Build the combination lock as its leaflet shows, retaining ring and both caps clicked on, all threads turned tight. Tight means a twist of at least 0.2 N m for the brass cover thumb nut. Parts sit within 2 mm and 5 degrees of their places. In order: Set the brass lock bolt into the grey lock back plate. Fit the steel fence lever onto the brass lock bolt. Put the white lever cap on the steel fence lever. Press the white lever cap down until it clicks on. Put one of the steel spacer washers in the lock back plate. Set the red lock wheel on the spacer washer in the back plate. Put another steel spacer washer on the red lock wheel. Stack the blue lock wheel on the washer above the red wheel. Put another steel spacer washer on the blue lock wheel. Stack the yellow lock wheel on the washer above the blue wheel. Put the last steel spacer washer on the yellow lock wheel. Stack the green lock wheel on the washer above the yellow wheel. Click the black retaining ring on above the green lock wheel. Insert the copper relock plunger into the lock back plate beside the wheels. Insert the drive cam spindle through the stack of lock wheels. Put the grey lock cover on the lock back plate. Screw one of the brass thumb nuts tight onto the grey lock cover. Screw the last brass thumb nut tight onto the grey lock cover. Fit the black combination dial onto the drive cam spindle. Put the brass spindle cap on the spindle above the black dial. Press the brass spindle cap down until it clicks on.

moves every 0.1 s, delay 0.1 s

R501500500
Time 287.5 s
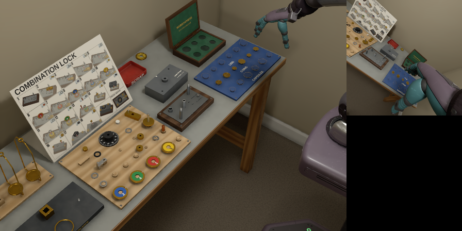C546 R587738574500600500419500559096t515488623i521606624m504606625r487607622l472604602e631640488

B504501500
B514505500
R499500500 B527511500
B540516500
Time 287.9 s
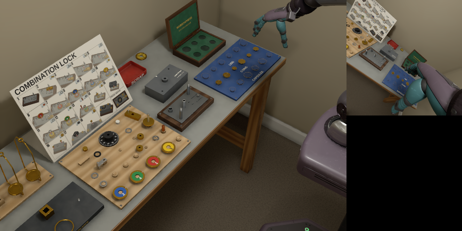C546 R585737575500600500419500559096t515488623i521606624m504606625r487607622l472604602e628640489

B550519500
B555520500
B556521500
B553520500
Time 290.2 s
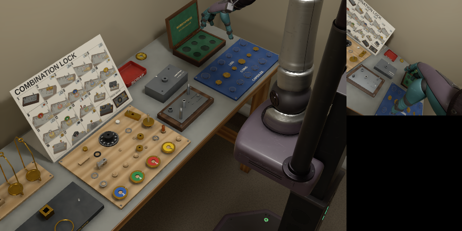C546 R540738587500600500419500559096t515488623i522605624m505606625r486570618l473582609e583640501

Rl502485461
Rl501500480
Rl501500495
R500501499t500509501i500488501m500491500r500500499l501500497
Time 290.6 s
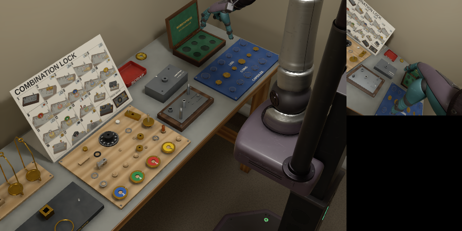C546 R540738587500600500419500559096t515488623i523606624m506606625r490540567l478539562e583640501

R497503498500502500500t500512501i500485501m500488500
R492507496500505500500t500514501i500487500m500488500
R485514493500509500500t500512500i501489500m500488500
R477521490500513500500t500512500i501488500m500488500
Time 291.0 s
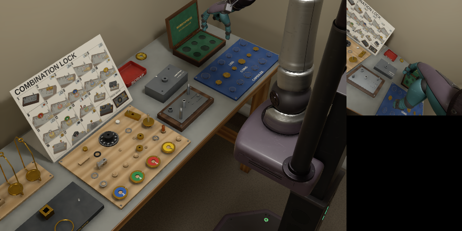C546 R539739587500600500421500561078t515500624i523591625m506595625r490540566l479539560e583640502

R469529487500517500500t500512500i500488500m500488500
R465533485500519500500t500511500i500488500m501488500
R465532485501519500500t500510500i500495500m501489500
R468528487501517500500t500507500i500496500m500495500
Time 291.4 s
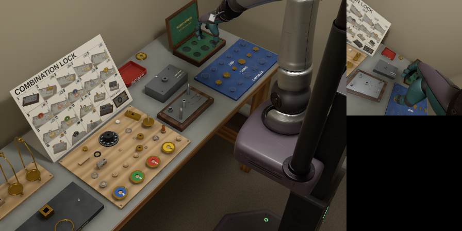C546 R530747583501600499432501574047t515515624i524575625m506579625r490540566l479539560e580640503

R471525487501516501500t500503500m500496500
R472524488500515501500t500499500m500499500e454509494
R472524488500515501500t500506499i500496499m500495499r500500499l500500499e447512488
R471526488500516500500t500502500i500499500m500499500r499500500l500501500e439517481
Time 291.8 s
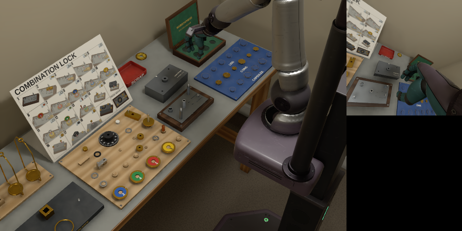C546 R520757579500600499448501585036t515521625i524572625m507572625r490540566l479539560e568642504

R467530486501519500500t500507499i500497500m500497499r500500499l500500499
R462533485501521500500t500498500i500502500m500501500r500500501l500500501
R459536483501523500500i500502500
R458537482501523500500
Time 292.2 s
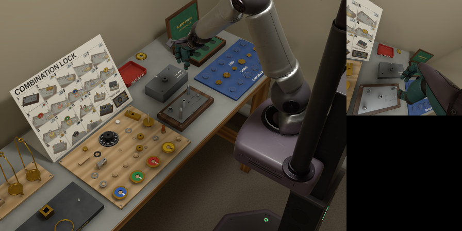C546 R509767574500600499466501594029t515525624i524569625m506569625r490540565l479539559e545650496

R458538482501524500500e434563449
R458538482501524501500e444567453
R458539483501524501500
R458539483501523500500
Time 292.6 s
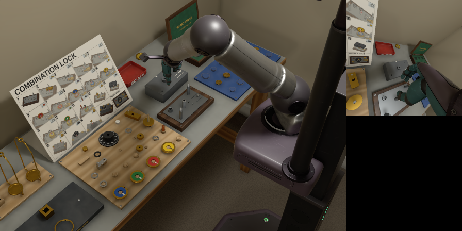C546 R494779568500600500493500600034t515522624i524571625m506571625r490540566l478539560e522670479

R458540482500523500500
R459539482500523500500
R460539483500523501500
R463537485500522500500
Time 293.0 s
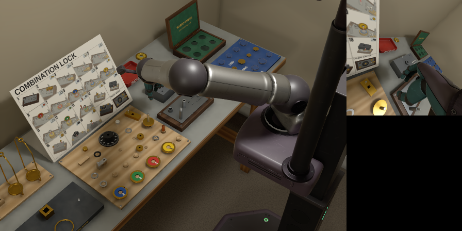C546 R480793562500600500520500598034t515522624i524571625m506571625r490540566l478539560e510693468

R469533487500518500500
R476528489500514500500
R485520493500509501500
R492513496499505501500
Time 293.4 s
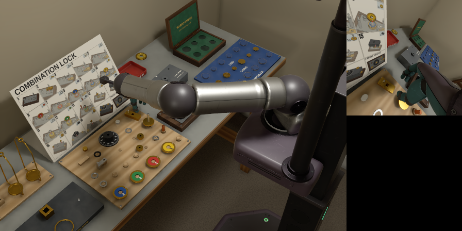C546 R468804557501600501541499591034t515522624i524571625m506571625r490540566l478539560e505710467

hold
hold
R501500500500500500500
hold
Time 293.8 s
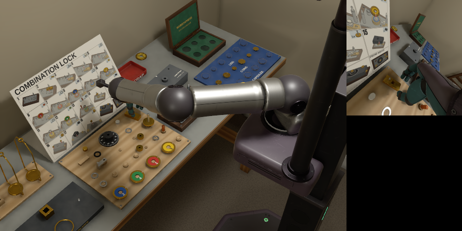C546 R466808556500600500545500589034t515522624i524571625m506571625r490540566l478539560e504714469

hold
hold
hold
R502499500
R502498500
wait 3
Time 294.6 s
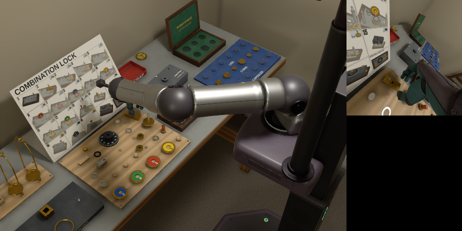C546 R466808556500600500545500589034t515522624i524571625m506571625r490540566l478539560e504714468

R501502502
R500506503
R500512505
R499516506
R499517505
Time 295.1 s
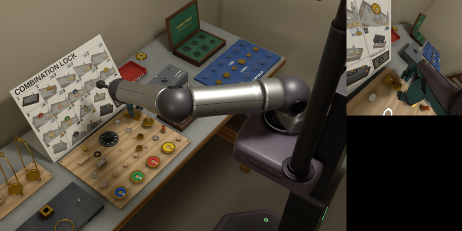C546 R466810557500600500545500589034t515522624i524571625m506571625r490540566l478539560e503715469

R500516504
R500512502
R501507501
hold
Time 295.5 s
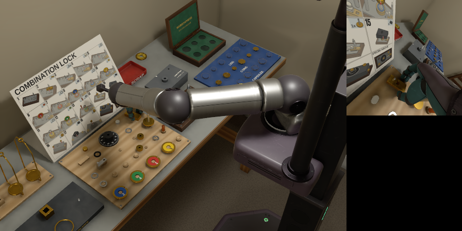C546 R465815558500600500545500589034t515522624i524571625m506571625r490540566l478539560e502719472

R501501500
hold
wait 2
Rt500504500i500495500m500496500
hold
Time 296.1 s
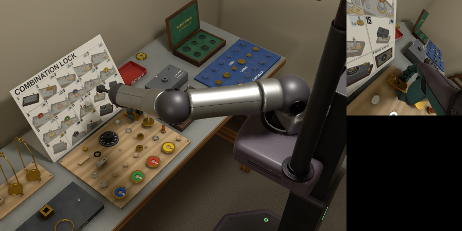C546 R465816558500600500545500589034t515522624i524571625m506571625r490540566l478539560e502720472

Rt500504500i500495500m500496500
Rt500503500i500495500m500496500
Rt500503500i500495500m500496500
Rt500499500i500495500m500496500
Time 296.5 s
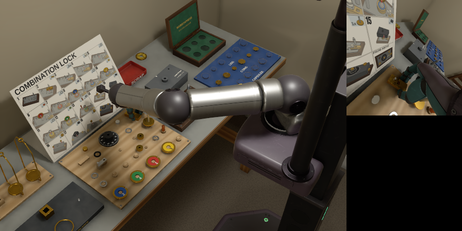C546 R465816558500600500545500589024t515526624i524565625m506566625r490540566l478539560e502720472

Ri499500500m500495500
Rt500505499i499498499m500499499r500500499l500500499
Rt501515496i499495498m500497498r500500497l501500497
Rt502522494i499490497m499494497
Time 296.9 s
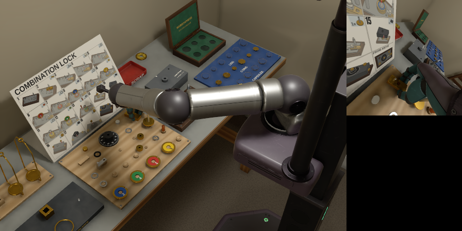C546 R465816559500600500545500589022t515525624i523563625m507562625r490540566l478539560e502720472

Rt502521494m499492497r500500497l501501497
Ri499489496m499491496r500500497
Rr500500497l500500498
Rr500500497l500500498
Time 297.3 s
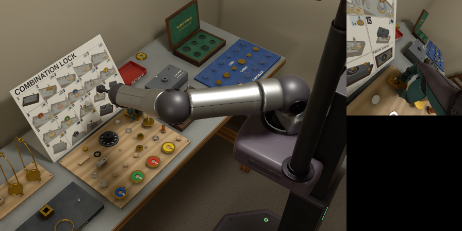C546 R465816558500600500545500589019t515529624i524562625m506563625r490540562l479540556e502720472

Ri498489497l500500498
Rr500501497l500501498
hold
R502498500r500501498l500501498
R503496501
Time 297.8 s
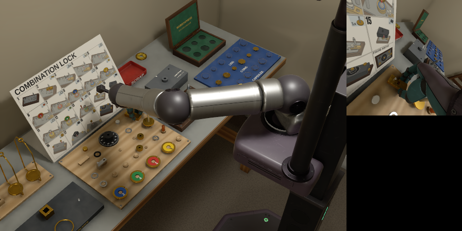C546 R465816558500600500545500589019t515529624i524562625m506563625r490541558l478541553e502720472

R506492502500498500500
R511488505500494500500t503520494i498489496r500501499l500501499
R520484508500489500500
R529482512500483500500
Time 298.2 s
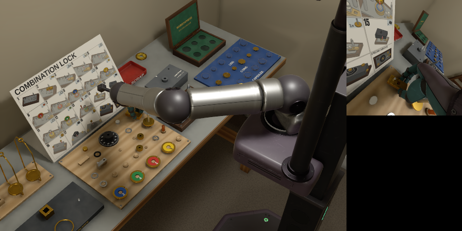C546 R466814559500600500543500590019t515529624i524562625m506563624r490542557l478542551e502718471

R537481516499478500500
R544481518499474500500
R547481520500472500500
R549482520500472500500
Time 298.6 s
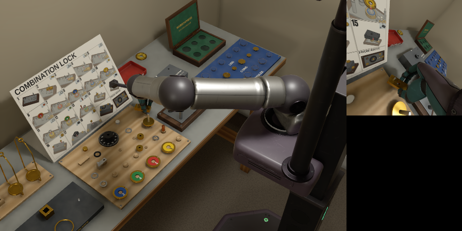C546 R477809564500600499522501598019t515529624i523562625m506563624r490542556l478542551e505705472

R549483520500471500500
R549483520499471500500
R549482520499471501500
R548482520500471501500
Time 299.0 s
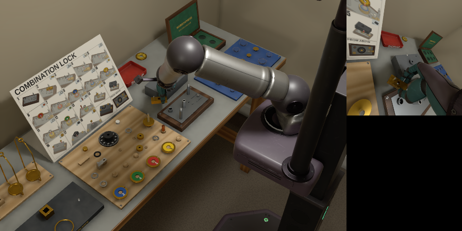C546 R493804571501600499489502599019t515529624i523562625m506563624r490542556l478542551e511684490

R548481520500471501500
R547481520499471501500
R547481520499471501500
R546482520499472502500
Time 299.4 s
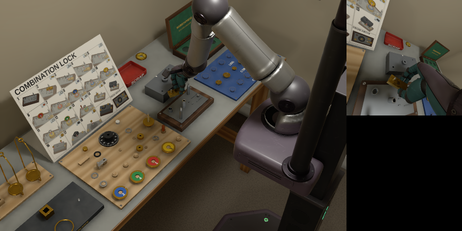C546 R509798578502600498457502590019t515529624i523562625m506563624r490542556l478542551e529666518

R543486518499474502500e579483553
R538491516499477501500e568493542
R530500513499482501500e551501534
R522509509499488500500e532508528
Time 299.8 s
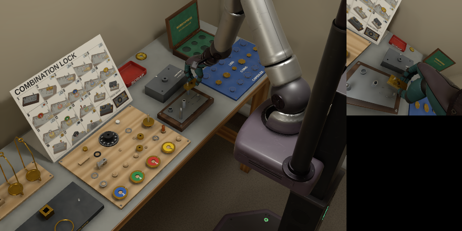C546 R523793584501600498431502572019t515529624i523562625m506563624r490542556l478542551e555659537

R514518505499493500500
R507524502
R503526501t502520494i498488496m500492498r499501499
R501524500
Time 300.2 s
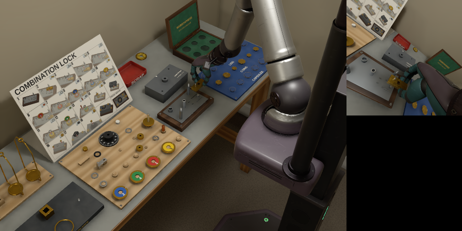C546 R528798587502600497423503564019t515529624i523562625m506563624r490542556l478542551e561663546

R501520499
R501514499
R501508499
R501503500501500501500
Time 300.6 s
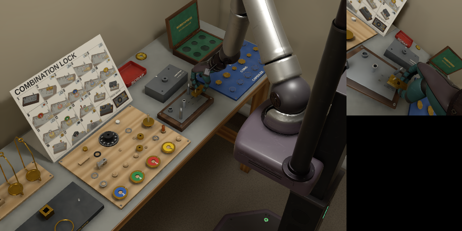C546 R529806587502600497423503564019t515529624i523562625m506562625r490543556l478542551e557669550

R501501499
hold
R500499499500500500500
hold
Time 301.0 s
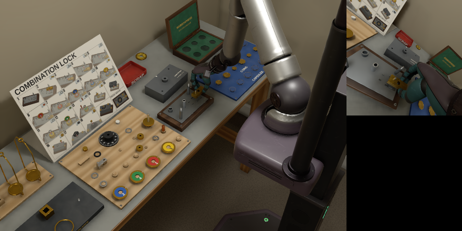C546 R529807587501600498423502564019t515529624i523562625m506562625r490543556l478542551e556670551

hold
R501499500
R501500500499499501500
R501500499499498502500
R501501499499498503500
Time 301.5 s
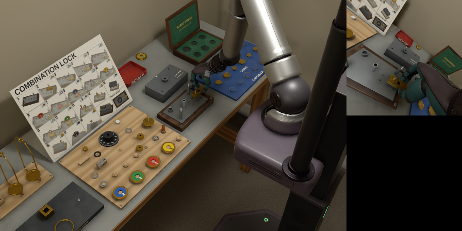C546 R528807587501600498423502564019t515529624i523562625m506562625r490543556l478542551e556670551

hold
R501500499500499502500
R501499500500499501500
hold
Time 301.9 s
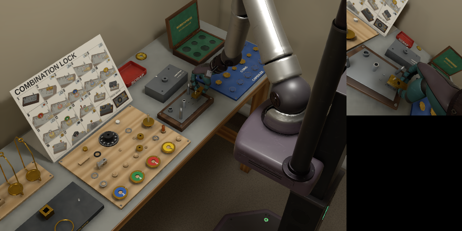C546 R528807587498600497422501562019t515529624i523562625m506562625r490543556l478542551e558671553

hold
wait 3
R500499498
hold
hold
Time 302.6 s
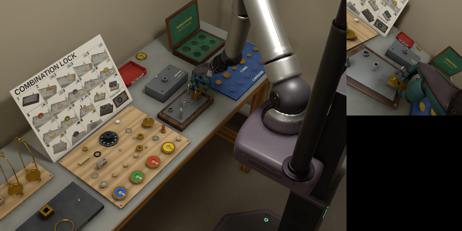C546 R529807587498600497421500562019t515529624i523562625m506562625r490543556l478542551e559671553

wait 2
R500500499
R500501499
R500503498
R501504499
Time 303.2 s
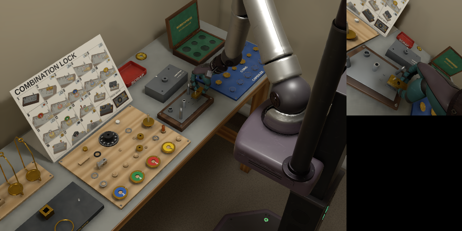C546 R528808587498600497421500562019t515529624i523562625m506562625r490543556l478542551e558671553

R501506499
R501506499
R501506499
R500504499
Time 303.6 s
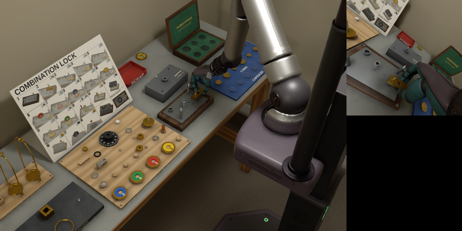C546 R528810587498600497421500562019t515529624i523562625m506562625r490543556l478542551e557673554

hold
Rt501520494m500492496
hold
R501499499
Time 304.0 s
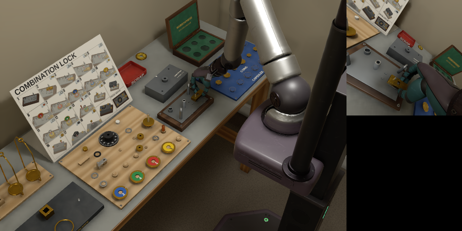C546 R528811587498600497421501562019t515529624i523562625m506562625r490543556l478542551e556674554

hold
hold
Rt501510497i500494498m500496498
Rt500499500i500499500m500499500
Rt500498500i500502500m500502500
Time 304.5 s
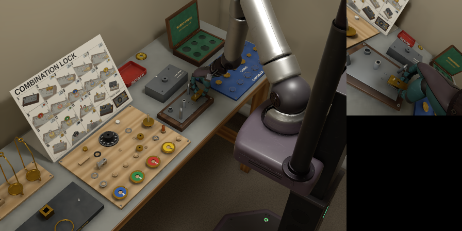C546 R528811587498600497421500562020t515528624i523563625m507563625r490543556l478542551e556674555

Rt500498500i499502500m500502500
Rm500502500
Ri500501500
R500498499t500501500i500502500m500501500r500499502l500499501
R500494499i501502500m500501500r500498506l501498505
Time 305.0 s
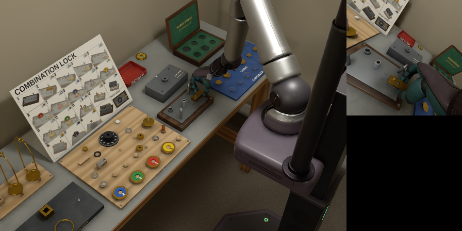C546 R528811586498600497421500562025t515526624i523565626m507565625r490543556l478542551e557674554

R501488499r500500504l500499503
R501480500r500500503
R501478500r500500502l500500502
R501480500m500501500
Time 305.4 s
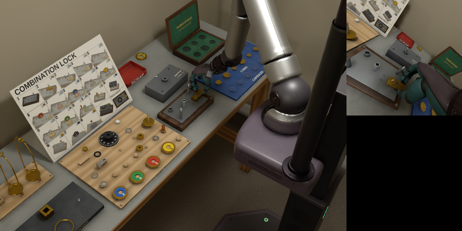C546 R528807586498600497421500562025t515526624i523567626m507566625r490542561l478541554e558671553

R500486499r500500502
Rr500500502l500500502
Rr500500502
Rr500500502l501500501
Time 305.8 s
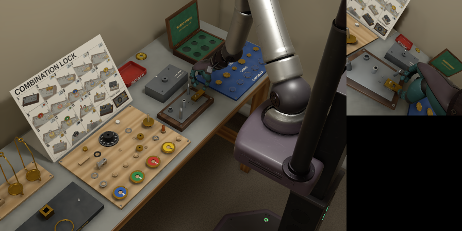C546 R528802586498600497421500562025t515526624i523567626m507567625r490541563l478540557e561667550

Rl501500501
Rr500499501
Rl500499501
Rt500496501i500506501m499496498
Rt500485502i498519502m498484486
Rt500472501i495528501m499477469l501499501
Rt500470499i495530497m501483458r500500501
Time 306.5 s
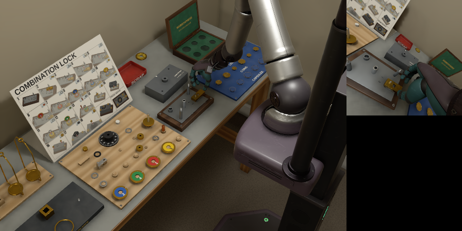C546 R528802586498600497421500562032t515521625i523575627m505560620r490540565l478539559e561666550

Rt500477497i494519496m501494468
hold
Rm500501494
hold
